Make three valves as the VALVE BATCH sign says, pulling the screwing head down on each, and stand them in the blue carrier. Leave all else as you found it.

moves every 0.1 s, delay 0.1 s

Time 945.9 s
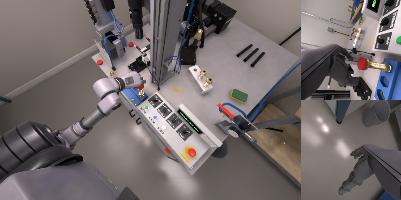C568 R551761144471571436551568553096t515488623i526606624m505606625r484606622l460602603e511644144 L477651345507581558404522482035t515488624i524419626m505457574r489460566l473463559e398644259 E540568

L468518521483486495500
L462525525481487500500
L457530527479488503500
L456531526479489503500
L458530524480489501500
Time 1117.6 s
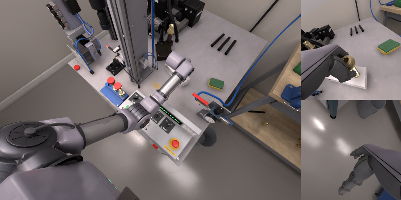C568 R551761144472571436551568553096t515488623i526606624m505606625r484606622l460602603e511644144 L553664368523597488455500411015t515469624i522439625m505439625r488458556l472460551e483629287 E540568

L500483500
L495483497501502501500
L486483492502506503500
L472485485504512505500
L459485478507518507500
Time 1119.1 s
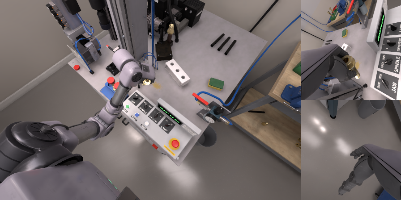C568 R551761144471571436551568553096t515488623i526606624m505606625r484606622l460602603e511644145 L487647340483597515402484490015t515469624i522438625m505439625r488458556l472460551e439647282 E540568

L445498504499534516500
L448499513500535515500
L451500521500535512500
L450501528499537510500
L449502533496534506500
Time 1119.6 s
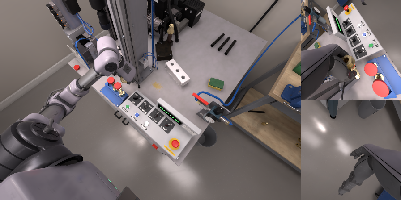C568 R551761144471571436551568553096t515488623i526606624m505606625r484606622l460602603e511644144 L459647346473591532423459549015t515469624i522438625m505439625r488458556l472460551e398628301 E540568

L448502537493531501500
L448503540491523496500
L448504541490512490500
L454505538491499486500
L462504536493487485500
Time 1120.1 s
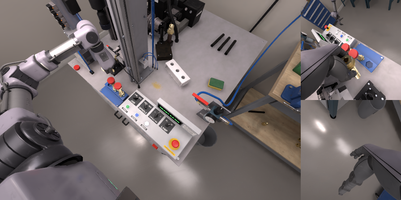C568 R551761144472571436551568553096t515488623i526606624m505606625r484606622l460602603e511644144 L432650366492596527447473581015t516469624i522438625m505439625r488458556l472460551e378596311 E540568

L471505533494477485500
L480504529494470486500
L485503528494466488500
L490501527493465491500
L495501525492465493500
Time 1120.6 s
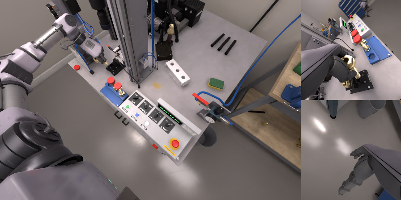C568 R551761144471571436551568553096t515488623i526606624m505606625r484606622l460602603e511644144 L420652382507598516411499546015t516469624i522438625m505439625r488458556l472460551e377590313 E540568

L499500524490464495500
L503499523489465496500
L506499521488466497500
L509498519488468498500
L511498518489470498500
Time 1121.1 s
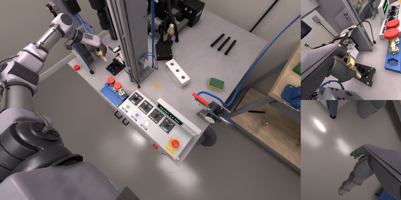C568 R551761144472571436551568553096t515488623i526606624m505606625r484606622l460602603e511644144 L420652394510599501402510482015t516469624i522438625m505439625r488458556l472460551e379594314 E540568

L514497517489470499500
L517497517490471500500
L518497516491473499500
L516498513491476497500
L515498510493482497500
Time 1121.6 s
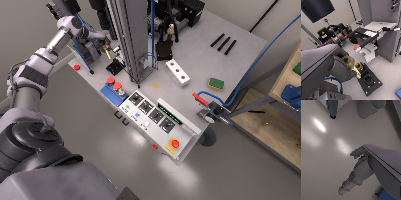C568 R551761144472571436551568553096t515488623i526606624m505606625r484606622l460602603e511644145 L428651402516598488425504434015t516469624i522439625m505439625r488458556l472460551e384600314 E540568

L514499507496489498500
L511499505498495499500
hold
hold
hold
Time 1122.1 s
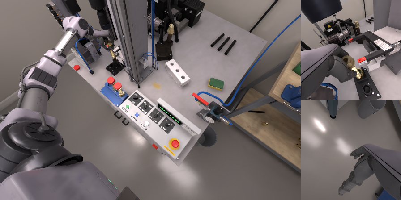C568 R551761144472571436551568553096t515488623i526606624m505606625r484606622l460602603e511644144 L433651405521597484436501423015t516469624i522439625m505439625r488458556l472460551e389605316 E540568

L500499500
L502499500501500501500
L503499501502500502500
L505499502503500502500
L506499502503499502500
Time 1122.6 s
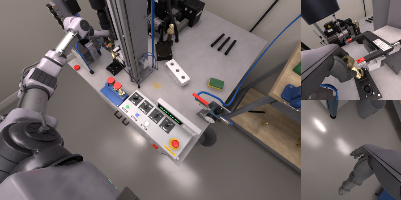C568 R551761144472571436551568553096t515488623i526606624m505606625r484606622l460602603e511644145 L434651405519597486436502423015t516469624i522439625m505439625r488458556l472460551e389605315 E540568

L506499502502499502500
L506500502501500501500
L506499502
L505499502
L505500502
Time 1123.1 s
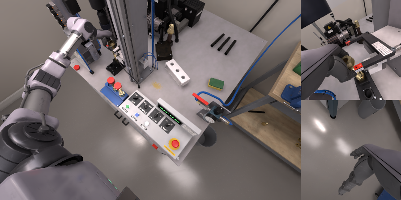C568 R551761144472571436551568553096t515488623i526606624m505606625r484606622l460602603e511644145 L437651406517598489436503423015t516469624i522439625m505439625r488458556l472460551e391607315 E540568

L504501501
L502502501
L500502501
L499501500
L499502500
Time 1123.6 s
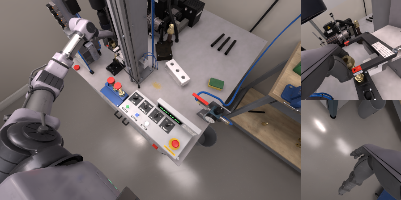C568 R551761144472571436551568553096t515488623i526606624m505606625r484606622l460602603e511644145 L438653406517598489436503423015t516469624i522438625m505439625r488458556l472460551e393609316 E540568

L499503500
L500502500
L500499500
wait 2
L499499501
hold
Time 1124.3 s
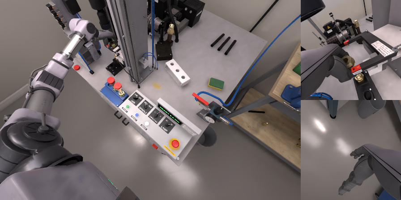C568 R551761144472571436551568553096t515488623i526606624m505606625r484606622l460602603e511644145 L438653406517598489436503423015t516469624i522439625m505439625r488458556l472460551e393609315 E540568

hold
Lt504468487i499519493m500517492
Lt501485495i499509497m500508497
L500499500t500500499i500499500m500499500
Lt500501500
Li500499500m500499500
Lt501500500m500499500
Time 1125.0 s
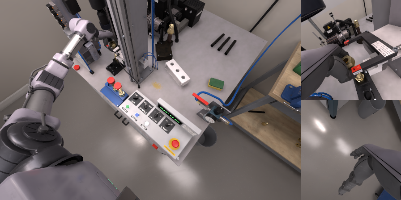C568 R551761144472571436551568553096t515488623i526606624m505606625r484606622l460602603e511644144 L438653406517598489436503423020t515472624i522436626m505437625r488458556l472460551e393609315 E540568

Lt500501500i500499500m500498500
L499499501t500505500i501495500m500494500r500501502l500501501
L492494506t499508500i501490499m500491500r500501505l500501504
L486490511t499508500i501490500m500491500r500502506l500501505
L484488512501499501500i501494500m500494500r500502506l500500506
L487490510502498503500r500501505l500501505
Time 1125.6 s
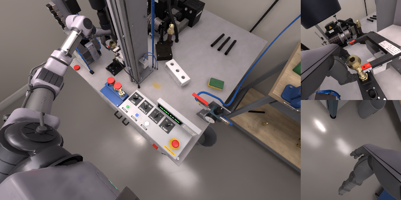C568 R551761144472571436551568553096t515488623i526606624m505606625r484606622l460602603e511644144 L434650410517598489436503423038t515480624i523426625m505428625r489459561l473461555e394607317 E540568

L490494504503494508500
L493497499505489512500r500500502
L495498494507484512500
L495497492508482511500l500500501
L494496490507480509500
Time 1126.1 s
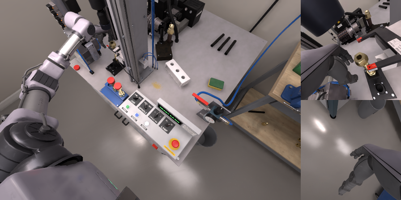C568 R551761144472571436551568553096t515488623i526606624m505606625r484606622l460602603e511644144 L429647410501600500452500412040t515481624i523426625m505426625r489460566l473462559e389607314 E540568

L494495487506478507500
L493493481503476505500
L491492475499474505500
L491491467490475506500
L493490459480478506500
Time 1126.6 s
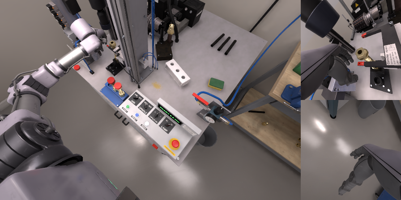C568 R550761144471571436551568553096t515488623i526606624m505606625r484606622l460602603e511644145 L424644400488599502494501400041t515481624i523425625m505426625r489460566l473462560e381606308 E540568

L497490453471488506500
L502491450466500505500
L507493454468513502500
L510495460471523499500
L512496463476530497500
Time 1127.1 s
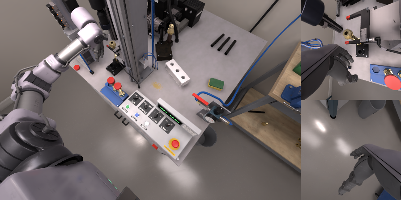C568 R551761144472571436551568553096t515488623i526606624m505606625r484606622l460602603e511644144 L424639374478586455499453412041t515481624i523425625m505426625r489460566l473462560e384605312 E540568

L516498465480533494500
L518500465484535493500
L522502465489535492500
L531506463494535491500
L540512461500533490500
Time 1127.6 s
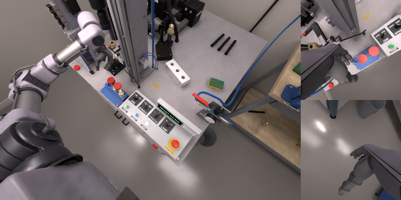C568 R551761144472571436551568553096t515488623i526606624m505606625r484606622l460602603e511644144 L433639355455576454448435445041t515481624i523425625m505426625r489460566l473462560e383603312 E540568

L547519463506527487500
L549525467511518484500
L548529473514509479500
L547532479516504475500
L542535486516500472500
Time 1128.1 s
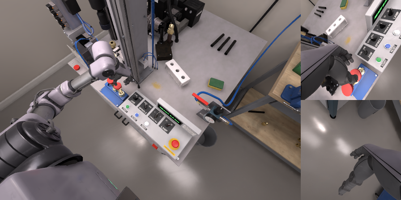C568 R551761144472571436551568553096t515488623i526606624m505606625r484606622l460602603e511644144 L458652339468594486416465460041t515481624i523425625m505426625r489460566l473462560e388623299 E540568

L537537491515498472500
L528536497512497475500
L520534500508497480500
L511531502505498487500
L504527500
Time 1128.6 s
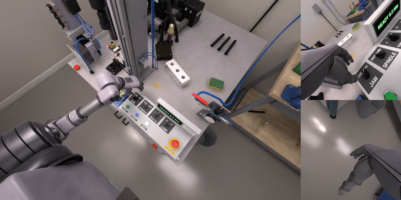C568 R551761144472571436551568553096t515488623i526606624m505606625r484606622l460602603e511644144 L476670337510599506412511454041t515481624i523425625m505426625r489460566l473462560e391638271 E540568

L499517495
L496507490
L496501488
L498501487
L503501487t503501501
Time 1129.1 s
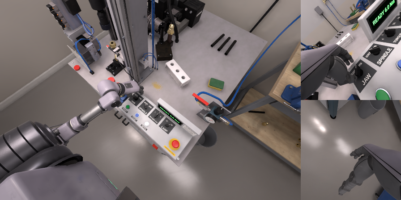C568 R550761145471571436551568553096t515488623i526606624m505606625r484606622l460602603e511644144 L475676333512599507412514454039t512479624i523425625m505426625r489460566l473462560e391640263 E540568

L505501488t504501501
L506500492t504501501
L506500495t505500500
L505500497
hold
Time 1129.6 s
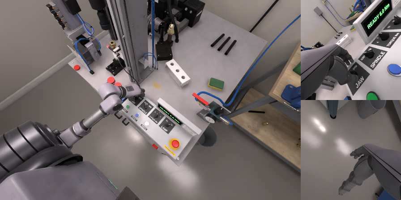C568 R551761144472571436551568553096t515488623i526606624m505606625r484606622l460602603e511644144 L477676329512599507412514454042t515482625i523425625m505426625r489460566l473462560e395643257 E540568

hold
Lt501497500
L500499500t501496500
L500495501t500496499
L499490501t500495499
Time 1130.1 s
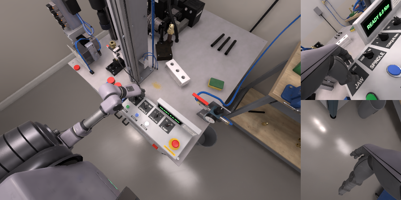C568 R551761144472571436551568553096t515488623i526606624m505606625r484606622l460602603e511644144 L477676329512599507412514454042t517483625i523425625m505426625r489460566l473462560e396643257 E540568

L498484503
L496478505501500501500
L493471510504501504500t499498500
L491465515507502507500t499501500
L490463519508502509500t499502500
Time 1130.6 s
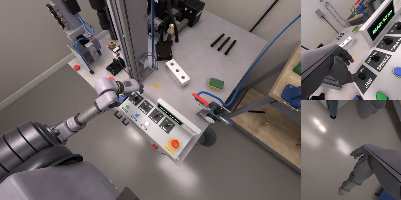C568 R551761144471571436551568553096t515488623i526606624m505606625r484606622l460602603e511644145 L475664332508599511411512455038t516479624i523425625m505426625r489460566l473462560e390639264 E540568

L490466519508501509500
L491470517507501508500
L492478513505501506500
L496487507503500504500
hold
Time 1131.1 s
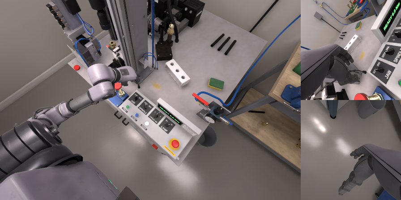C568 R551761144472571436551568553096t515488623i526606624m505606625r484606622l460602603e511644144 L470648341495597523409505458040t515480624i523425625m505426625r489460566l473462560e384630282 E540568

hold
hold
L499500501 B499501501
B495506511
B488515528
